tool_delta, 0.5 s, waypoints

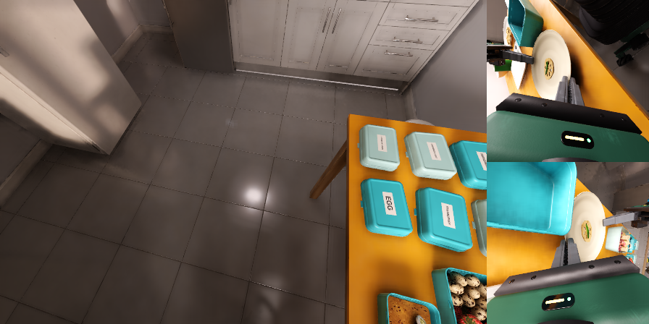R 268 627 -673, -20 71 68, -20 -71 68, 4. L 214 626 -488, 20 70 -68, -20 71 68, 5. Base. Camera 650, -4 88 48, 100 5 0

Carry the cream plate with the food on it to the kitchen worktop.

R503538464500499502496 L498463465500502502495 B500500500
